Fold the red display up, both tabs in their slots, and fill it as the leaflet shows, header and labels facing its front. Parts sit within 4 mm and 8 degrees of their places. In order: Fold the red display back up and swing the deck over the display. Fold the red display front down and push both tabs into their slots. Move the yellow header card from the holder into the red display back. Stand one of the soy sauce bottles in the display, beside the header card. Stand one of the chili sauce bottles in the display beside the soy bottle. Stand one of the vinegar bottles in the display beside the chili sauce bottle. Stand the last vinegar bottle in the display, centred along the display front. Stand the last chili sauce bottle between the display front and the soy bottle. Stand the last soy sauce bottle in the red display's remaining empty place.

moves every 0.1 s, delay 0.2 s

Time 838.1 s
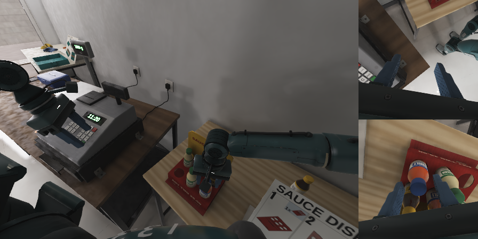C540 R525628312500600500402500520052e590548281 L425583327533594507519500402061e372544259

R500452500
R502445499
R511443500501504500500
R523449500502508499500e519470486
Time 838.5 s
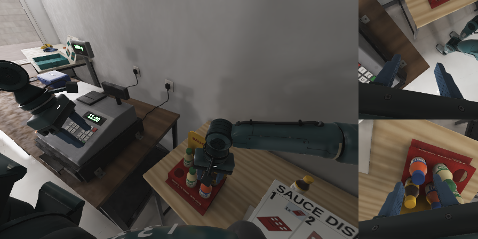C540 R525616312500600500402500520052e591541280 L425583327533594507519500402061e372544259

R542467501503514497500e528476479
R557485501503518496500e534486473
R564497502504521496500e536495469
R565500502505522496500e534497467
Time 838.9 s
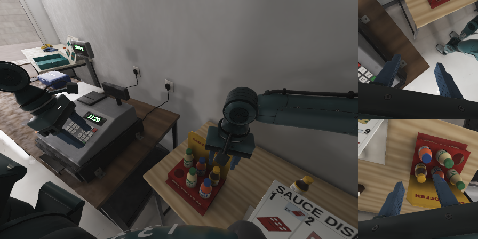C540 R535596312502600503405501531052e599530274 L425584327534594507519500402061e372544259

R565500501505522496500e530498467
R564500501504521495500
R565500502504521495500
R565500502505522495500
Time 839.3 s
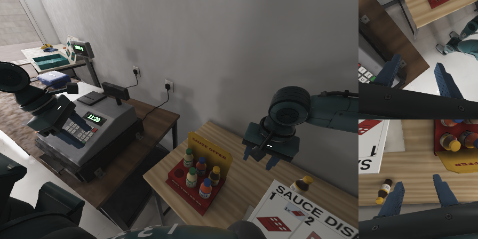C540 R562595313510599508419503559052e614528260 L425583327534594507519500402061e372544259

R565500501505522496500
R564501501505521496500e513501475
R563505501504521496500e511501477
R559513501504519496500
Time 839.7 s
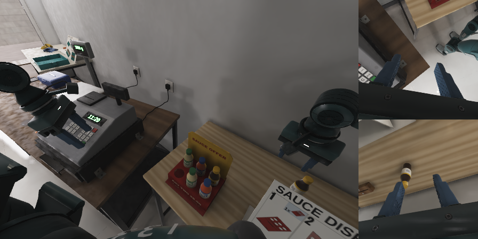C540 R590595314519598510442503582052e623530247 L425584327533594507519500402061e372544259

R542532500503514497500
R523548500502508498500
R509550501
R502540501
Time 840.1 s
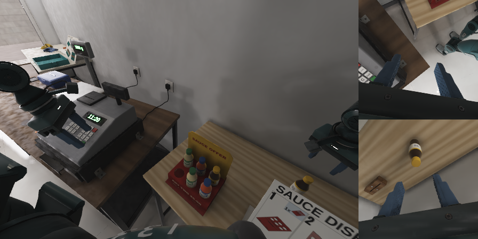C540 R613602314526596509466500594052e627533240 L425583327533594507519500402061e372544259

R499522500
R499508500
hold
hold
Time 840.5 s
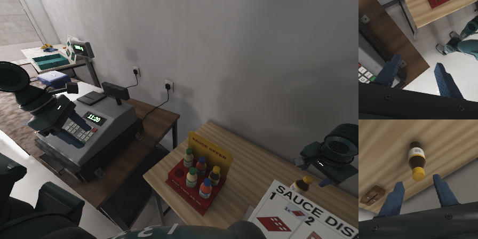C540 R616618314527596509469500595052e626540242 L425583327533594507519500402061e372544259

R502510501e498499504
R504520501500500499494e498504507
R506524502e497510506
R506521502
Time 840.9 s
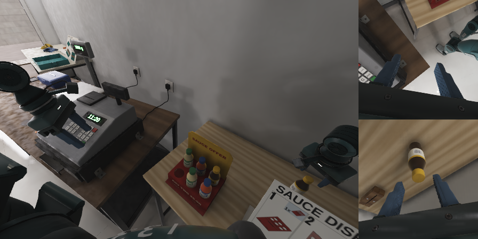C540 R616620314528596509468500595052e626540243 L425583327533594507519500402061e372544259

R504513501
hold
hold
R500499500500500500493
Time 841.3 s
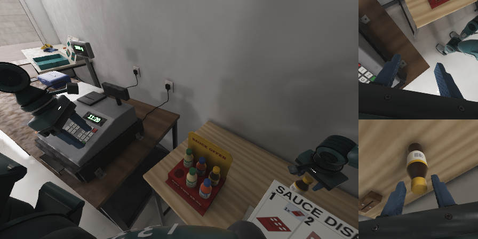C540 R618629315528595509468500595046e625544245 L425584327533594507519500402061e372544259

hold
R500500500500500500493
hold
R500500500500500500493
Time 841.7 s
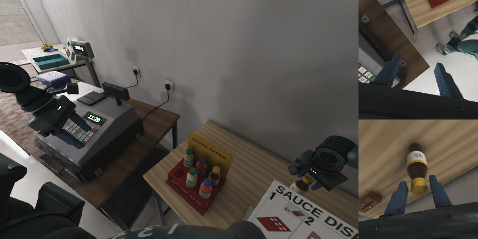C540 R618629315528595509468500595039e625544245 L425584327533594507519500402061e372544259

hold
R500500500500500500493
hold
hold
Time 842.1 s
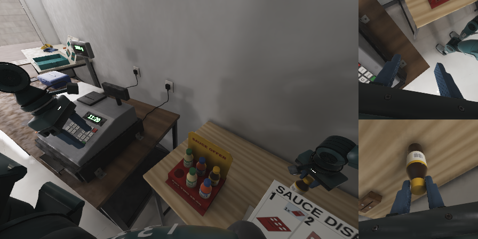C540 R618629315528595509468500595026e625544245 L425584327533594507519500402061e372544259

hold
R500484500
R500468500
R500456501
R499454500
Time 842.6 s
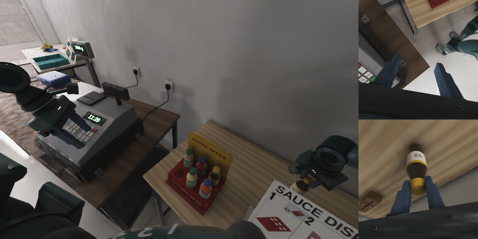C540 R618627314528595509468500595025e625543244 L425584327533594507519500402061e372544259

R499453500
R500453500e501479493
R498452500500502500500e499478496
R493453499500506500500e497480500
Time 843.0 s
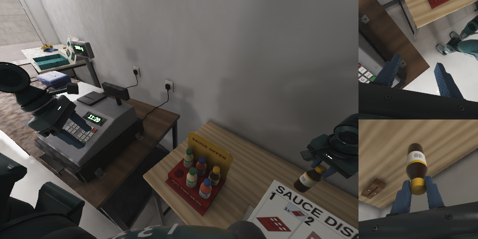C540 R618608315528595509468500595025e627536240 L425584327533594507519500402061e372544259

R477461498500517500500e492482511
R462471498500528500500e487484522
R452483498500535500500e482488532
R448494498500538501500e479493535
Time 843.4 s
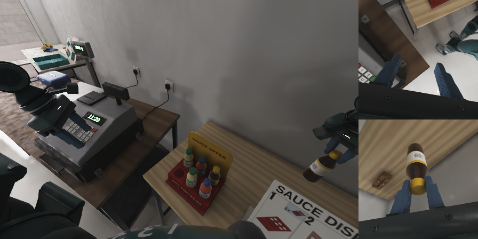C540 R616590315529596507475500597025e625527241 L425583327533594507519500402061e372544259

R447500498499539501500e477496535
R446500498499540500500e476498533
R445499498500540500500e475499531
R445501497500540500500e476500527
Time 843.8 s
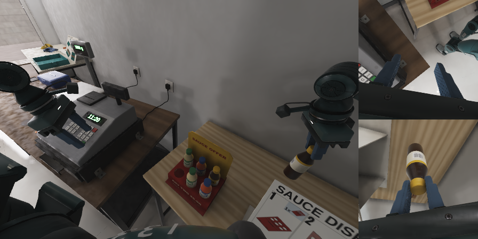C540 R595585313528596493525500597025e617524255 L425583327533594507519500402061e372544259

R446500498500539500500e476499524
R445499499500540500500
R445500500500540500500
R445500502500540501500
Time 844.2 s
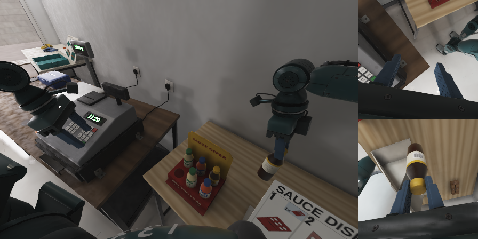C540 R572585312520595478574500567025e606523267 L425583327533594507519500402061e372544259

R446500505501539501500e477499516
R447499508501539500500
R449499512500540500500
R450500516500540500500
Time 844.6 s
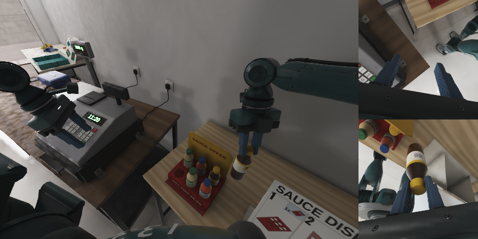C540 R546585313502595470600500509025e596524275 L425583327533594507519500402061e372544259

R451500520500540500500e473499513
R452499523500540500500e472497511
R453499525501539500500e471497510
R455502525501539500500e471499509
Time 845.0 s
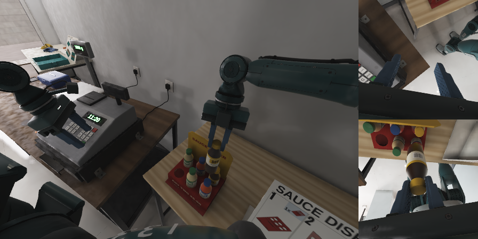C540 R527585318488595473592500460025e585524281 L425583327533594507519500402061e372544259

R458512524500536501500e471503509
R465523521500531501500
R479533513501520500500
R492537506501510500500
